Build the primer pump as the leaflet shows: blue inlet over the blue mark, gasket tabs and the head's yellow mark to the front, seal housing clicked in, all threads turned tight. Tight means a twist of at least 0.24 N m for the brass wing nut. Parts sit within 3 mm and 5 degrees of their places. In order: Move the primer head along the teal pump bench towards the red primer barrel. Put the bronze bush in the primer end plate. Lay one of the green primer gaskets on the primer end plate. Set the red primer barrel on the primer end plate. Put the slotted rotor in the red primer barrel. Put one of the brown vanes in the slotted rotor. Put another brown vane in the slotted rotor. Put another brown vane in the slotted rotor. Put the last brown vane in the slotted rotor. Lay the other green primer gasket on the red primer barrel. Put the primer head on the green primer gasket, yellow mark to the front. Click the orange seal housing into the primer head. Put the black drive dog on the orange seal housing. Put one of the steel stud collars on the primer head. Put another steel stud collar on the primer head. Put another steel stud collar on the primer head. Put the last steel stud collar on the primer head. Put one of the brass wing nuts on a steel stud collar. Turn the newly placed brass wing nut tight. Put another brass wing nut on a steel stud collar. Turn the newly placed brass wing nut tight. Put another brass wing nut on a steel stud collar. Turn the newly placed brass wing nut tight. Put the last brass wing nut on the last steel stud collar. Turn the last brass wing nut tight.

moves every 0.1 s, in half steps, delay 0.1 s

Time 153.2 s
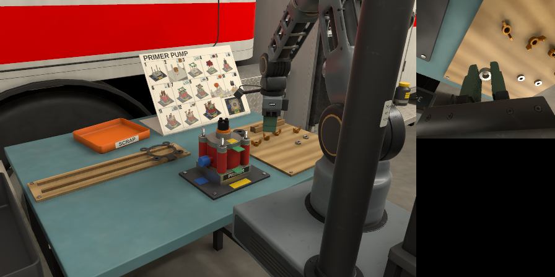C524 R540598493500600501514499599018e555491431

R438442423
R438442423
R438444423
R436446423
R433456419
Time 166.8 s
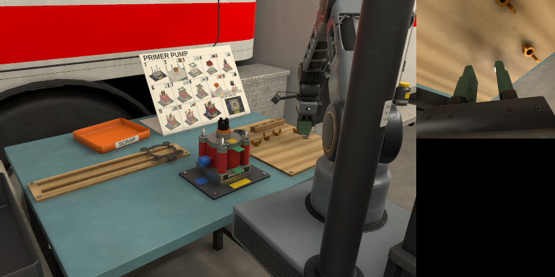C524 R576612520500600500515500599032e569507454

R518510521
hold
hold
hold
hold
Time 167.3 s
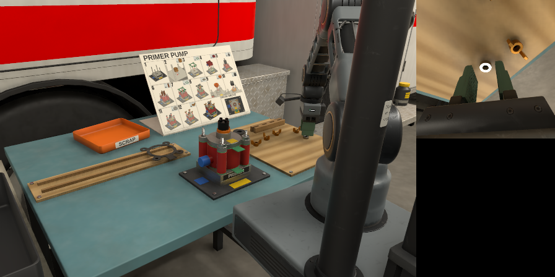C524 R579614523500600500515500599032e571511458

R498510500
R498520500
R500524500
R500520500
hold
hold
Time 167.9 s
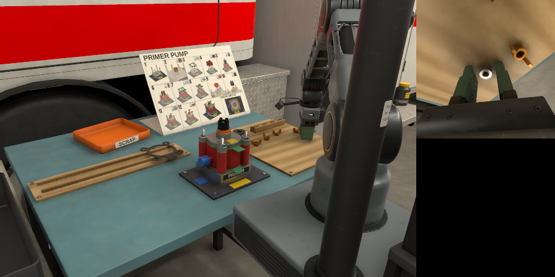C524 R579618523500600500515500599032e571513459

R500500500
hold
R500500500500500500468
hold
hold
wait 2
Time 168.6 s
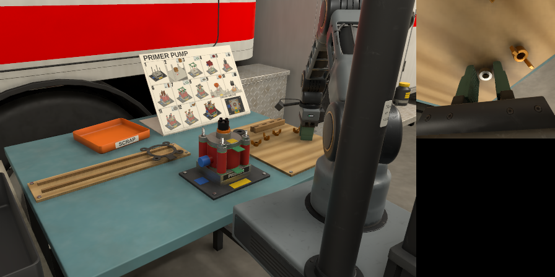C524 R579618523500600500515500599022e571513459

hold
hold
R500496500
R498490498
R481472487
R462456475
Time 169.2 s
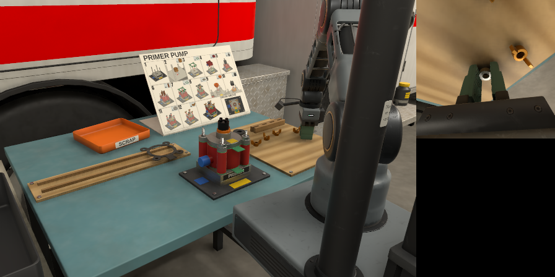C524 R579617523500600500515500599018e571513459

R439450459
R424452448
R415454442
R415454440
R415454440
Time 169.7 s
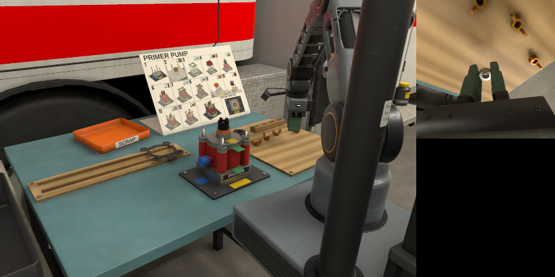C524 R563605513500600501515499599018e563501447

R415454440
R415456440
R413454441
R413454441
R415454440
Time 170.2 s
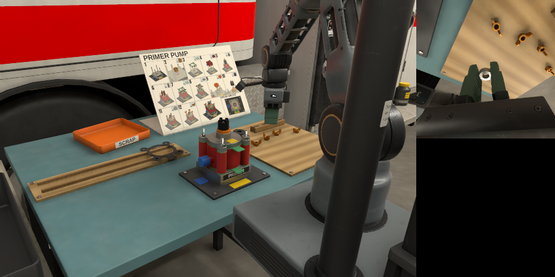C524 R541593497500600501515499599018e556491432

R415454440
R413454443
R413454443
R413456441
R411462439
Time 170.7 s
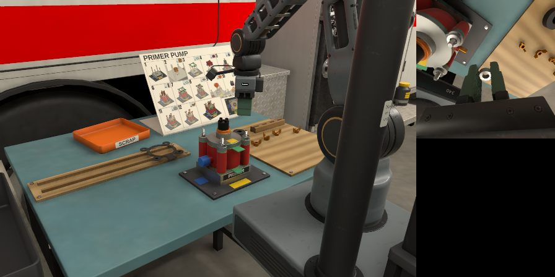C524 R518581482501600501515499599018e553487418

R411472439
R413496441
R420520446
R441536461
R464538479
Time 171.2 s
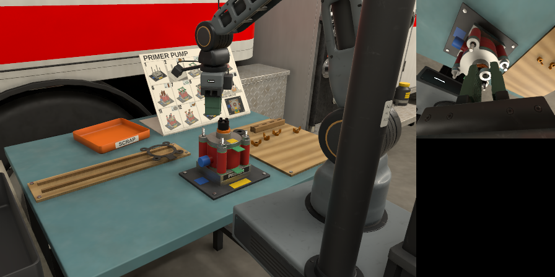C524 R496578466501600501515499599018e548486414

R485524491
hold
hold
hold
R500508500498500500500
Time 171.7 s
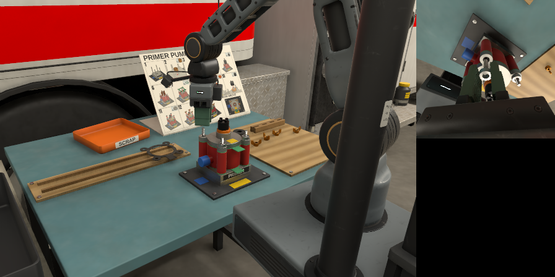C524 R492583463500600501515499599018e545488415

R500516500
R500518500
R500516500
R500518500
R500522500
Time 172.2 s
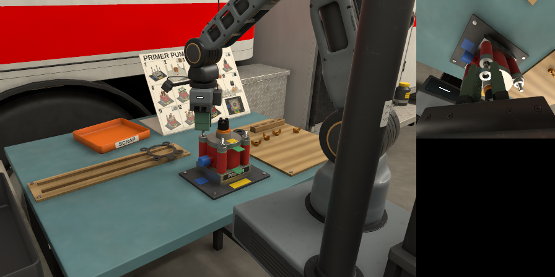C524 R491586463500600500515500599018e543488416

R500524500
R500524500
hold
R500506500
hold
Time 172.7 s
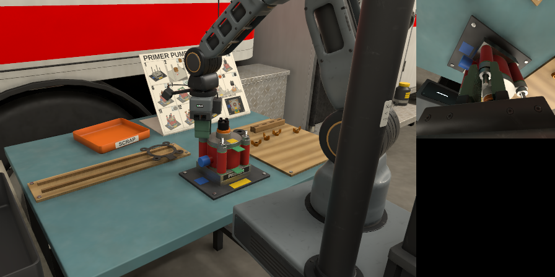C524 R491591463500600500515500599018e541489418

hold
R502502500500500500511
hold
hold
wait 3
R500494500
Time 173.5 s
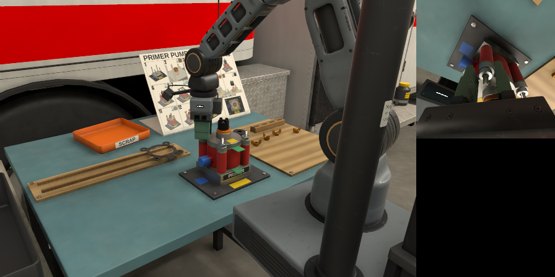C524 R492592463500600500515500599029e541490418

R500486500
R500476500
R500466500
R505452508500498500500
R516436519500494500500
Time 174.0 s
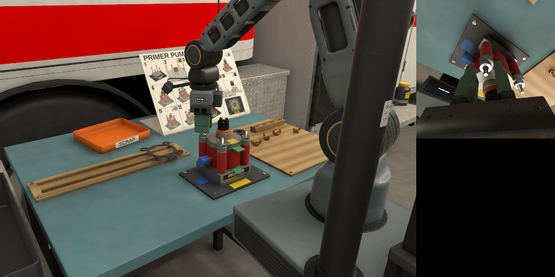C524 R492586463500600500515500599029e543488417

R535444535500490500500
R555468556500486500500
R566500571500482500500
R570522573500480500500
R566538569502482500500
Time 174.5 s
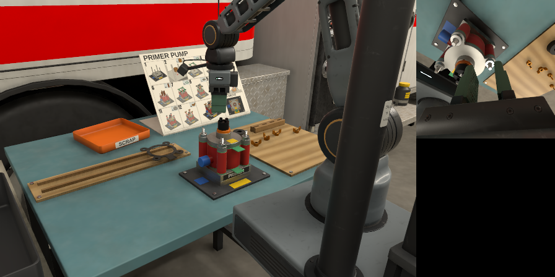C524 R504578476500600499503501600029e549487416

R563550565502484498500
R559560564500484498500
R557564560500484500500
R555568558502484500500
R555570556502484500500
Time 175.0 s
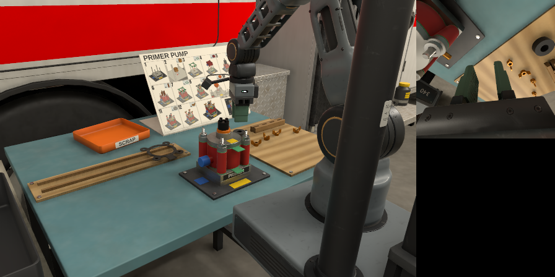C524 R520592492500600499488501599029e549491429

R552572554502486500500
R552570554502486500500
R544560547502488498500
R533544534500490498500
R520528521
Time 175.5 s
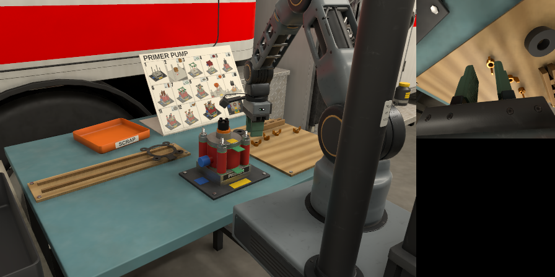C524 R533608506500600500476500597029e550500445

hold
hold
hold
R500500500
R500508500500500500487
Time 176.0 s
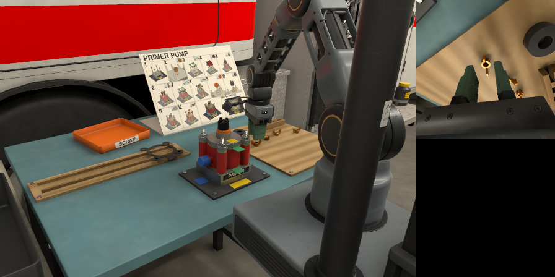C524 R534611507500600500474500597029e550503448

R500524500
R500526500500502500500
R500516500
hold
hold
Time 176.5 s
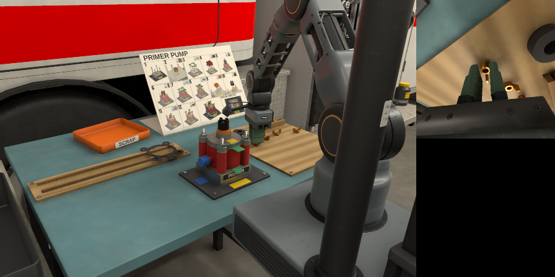C524 R534615507500600500475500597016e550505450

hold
hold
hold
R500500500500500500484
hold
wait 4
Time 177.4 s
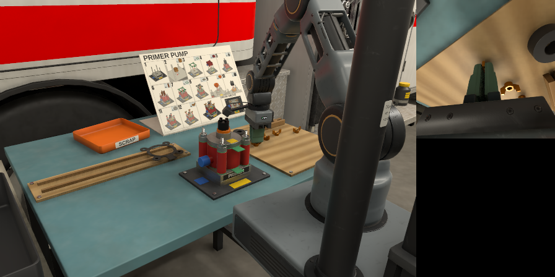C524 R534615507500600500475500597004e550505450

R500496500
R500494500
R496480494500494500500
R487460483500482500500
R473442468500468500500
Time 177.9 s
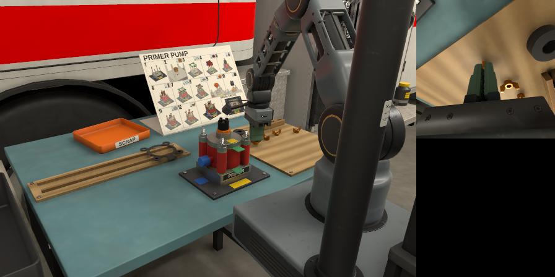C524 R534612507500600500472500596003e550504449

R460432451500452500500
R451430442500442500500
R449428438500438500500
R449430438500438500500
R449430436498436500500
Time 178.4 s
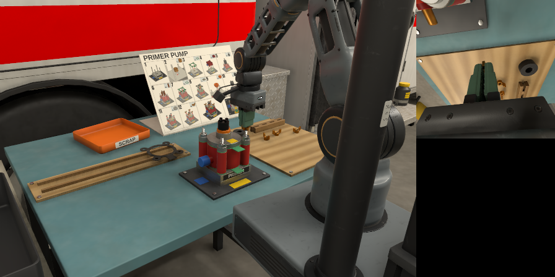C524 R522594493500600501432500573003e549493433

R447436436498436500500
R447446436498436500500
R453460443500444500500
R464476457500458500500
R478488474498474500500
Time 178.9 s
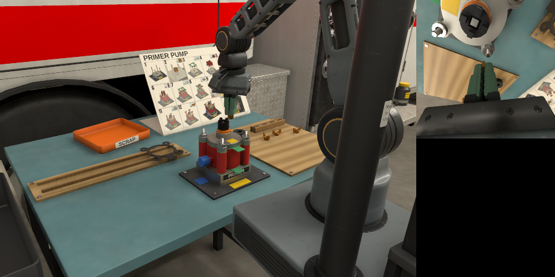C524 R510580477500600501404500527003e551487418

R491496491498488502500
hold
R500500500500500500500
hold
hold
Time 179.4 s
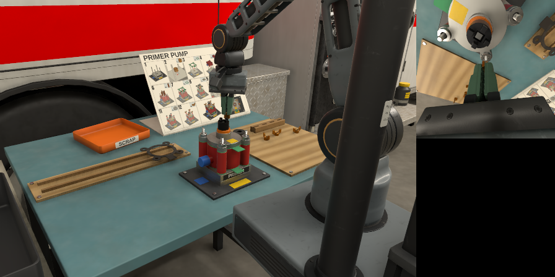C524 R508579475500600500402500519003e551486416

R500508500
R498516498
R498518498
R500516500
R502518500
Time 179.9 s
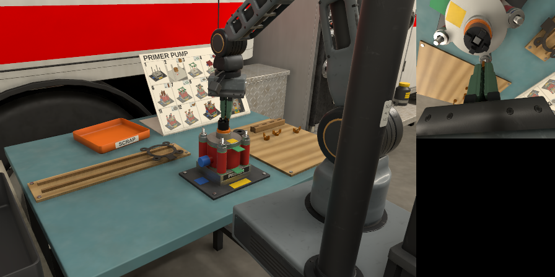C524 R507582475500600500402500519003e550487417

R500520500500508500500
R500512500500544500500
R500504500500584500500
R500504500500604500500
R500504500500608500500
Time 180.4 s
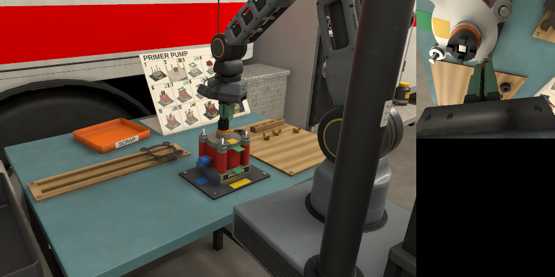C524 R507585475500600500417500556003e549487418

R500504500500610500500
R500504500500610500500
R500504500498608502500
R500504500498602502500
R500504500500566500500
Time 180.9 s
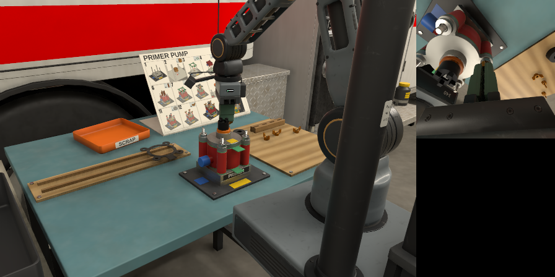C524 R507585475500600500499500600003e549487418

R500504500500526502500
hold
hold
R500504500500500500510
hold
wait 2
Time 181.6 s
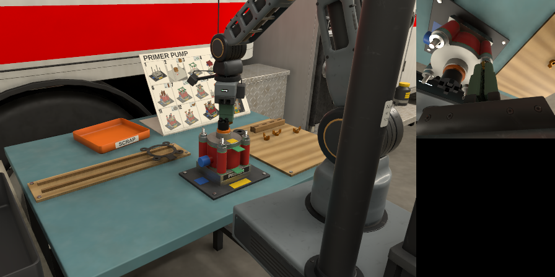C524 R507585475500600500519500598003e549487419

hold
hold
R500498500
R500490500
R500484500
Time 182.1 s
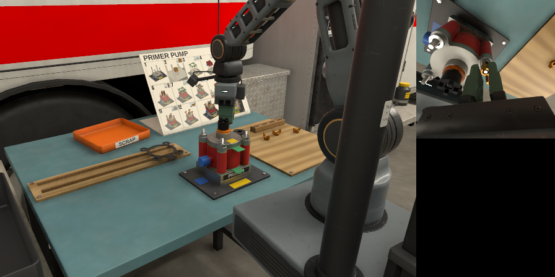C524 R507585475500600500519500598013e549488419

R500486498
hold
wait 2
R500500502500500500487
hold
hold
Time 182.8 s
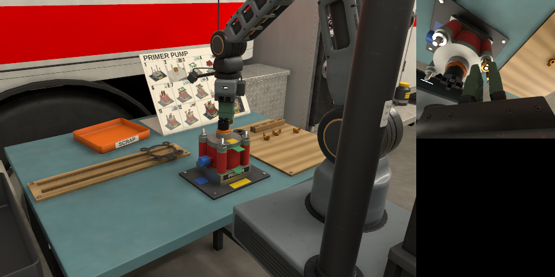C524 R507583475500600500519500598013e549487418

hold
hold
hold
R497500510
R492502531
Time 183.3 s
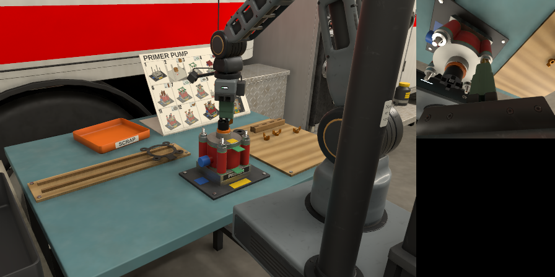C524 R507583475500600500519500598000e549487418

R495508535
R504516520
R516514503
R526508496
R533502487
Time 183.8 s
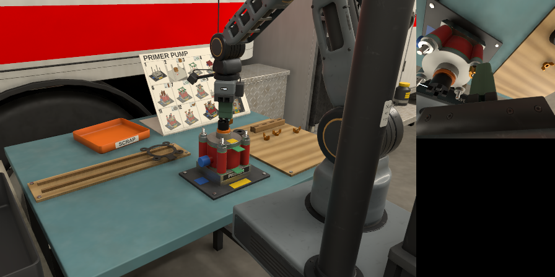C524 R508585480500600500519500598000e547489422

R538500475
R529500464
R509500459
R483500459498500500500
R457498469
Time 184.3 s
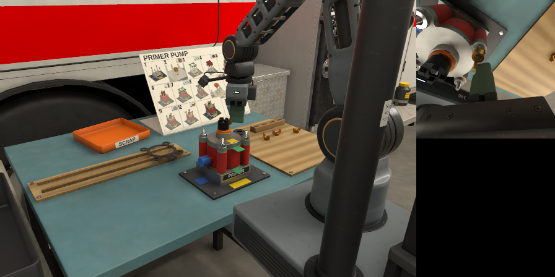C524 R515586474500600501519499598000e552486416

R443500490
R437500509
R444500526
R467500539
R495500542
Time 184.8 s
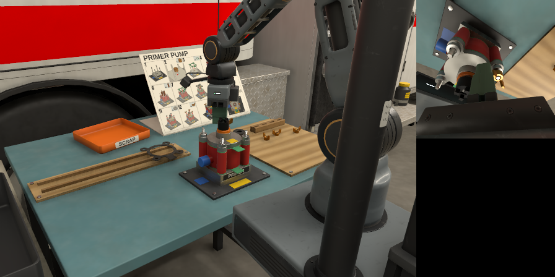C524 R502586472500600500519500598000e546488419

R519500541
R542500529
R559498509
R561498489
R558500473
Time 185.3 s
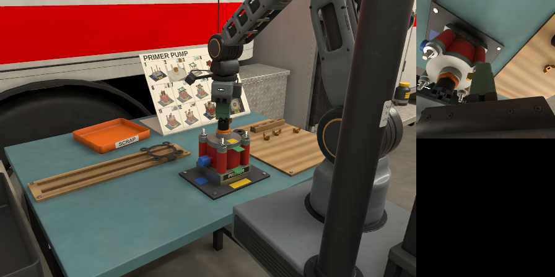C524 R507585480499600500520500598000e547489422

R531500461
R505500456
R481500459
R456500471
R441500493
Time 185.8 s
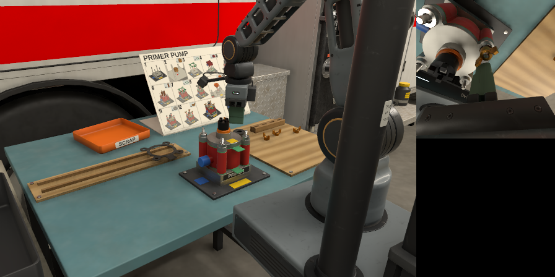C524 R513585471500600500520500598000e552486415

R437500513
R446500528
R469502541
R497500542
R521500540
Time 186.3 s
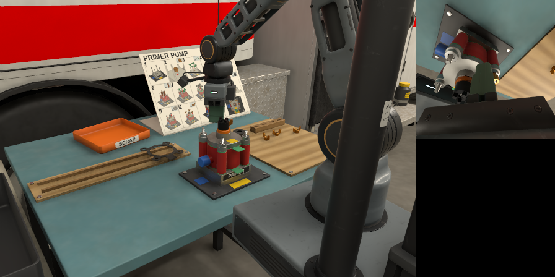C524 R501586475500600499520500598000e545489421

R546500526
R561500505
R563500487
R558500471
R529498462
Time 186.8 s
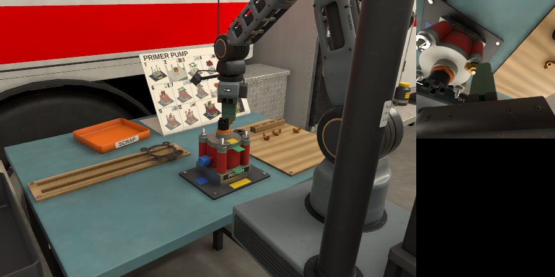C524 R511586479499600500520500598000e549488420

R501500456
R475500462
R452500474
R437500495
R437500515
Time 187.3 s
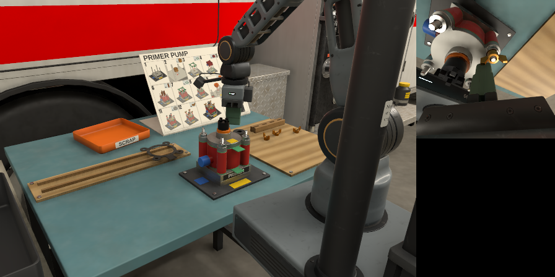C524 R510585470500600500520500598000e551486415

R448500532
R475500542
R501500542
R525500538
R548500524
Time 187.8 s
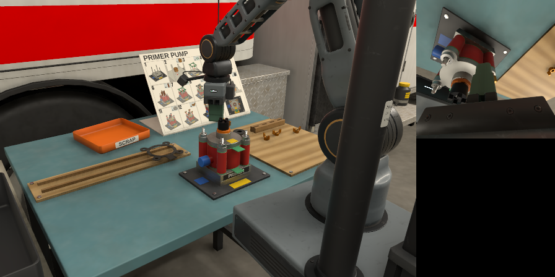C524 R501586477500600500519500598000e545489422

R562500503
R563500485
R554500470
R523498458
R497500456
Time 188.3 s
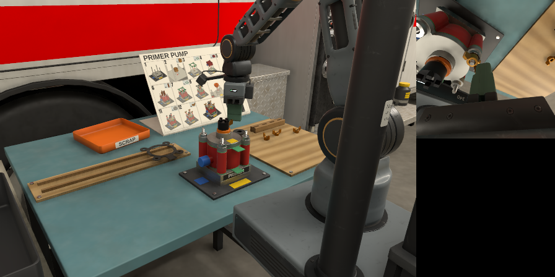C524 R514586477499600500519500598000e551487418

R473500462
R450500478
R438500499
R439500517
R451496520
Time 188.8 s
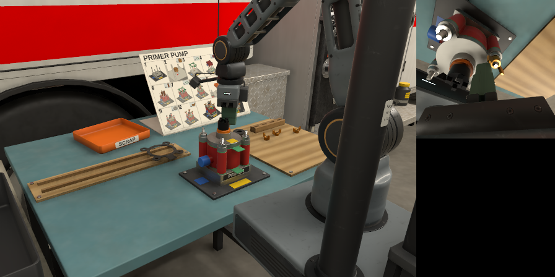C524 R507585471500600500520500598000e549487416

R479488514
R496484504
hold
hold
hold
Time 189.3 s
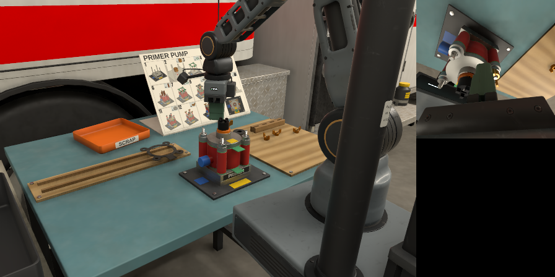C524 R501583473500600500519500598000e547488418

hold
R514500505500496500516
R527502508500492500500
R533502509500490500500
R531502508500490500500
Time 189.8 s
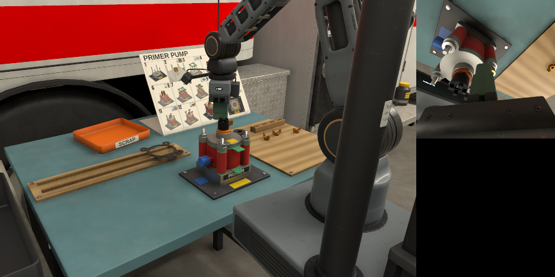C524 R504584474500600500516500599000e548488418

R519502507500492500500
R508506503
R500510500
R500510498
R500506500
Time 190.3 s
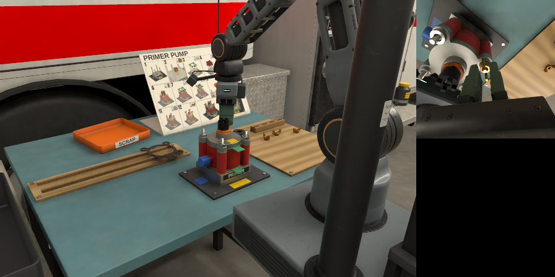C524 R507585475500600500511500599016e549487419

hold
hold
R500500500
R500500500500500500496
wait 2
R500500500500500500496
R500500500500500500497
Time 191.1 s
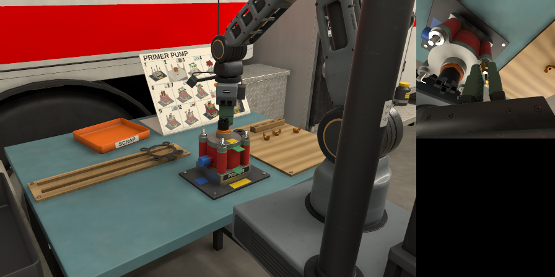C524 R508586475500600500511500599012e549488419

R500500500500500500497
hold
R500500500500500500497
hold
hold
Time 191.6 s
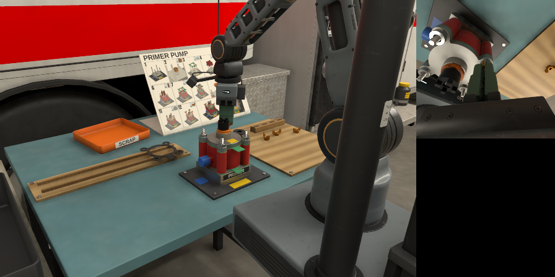C524 R507586475500600500511500599004e549488419

R500500500500506500500
R500500500500540500500
R500500500500574500506
R500500500500592500500
R500500500500596500500
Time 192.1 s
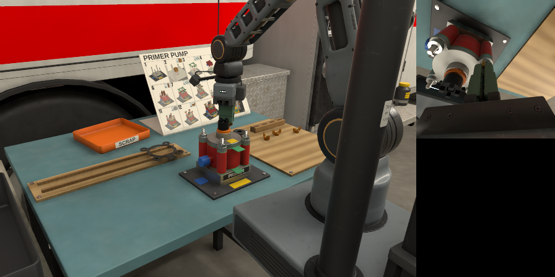C524 R507586475500600500537500593003e549488419

R500500500500596500500
R500500500500594500500
R500500500500596500500
R500500500500596500500
R500500500500596502500
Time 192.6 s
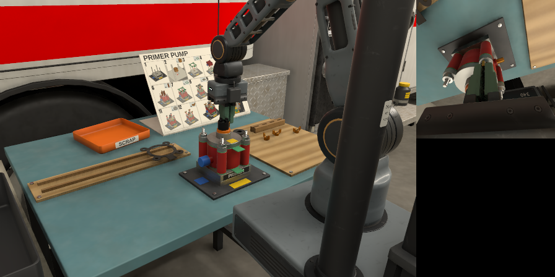C524 R507586475500600500595500531004e549488419

R500500500500590502500
R500500500500558500500
R500500500500524500500
hold
hold
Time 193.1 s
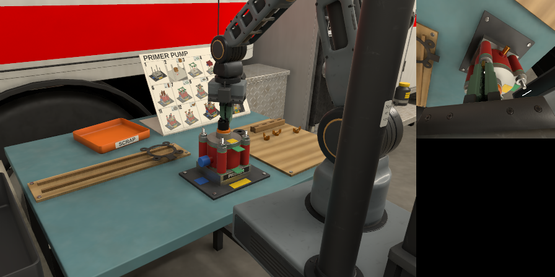C524 R508586475500600500597500474004e549488419

R500500500500504500512
hold
hold
hold
hold
hold
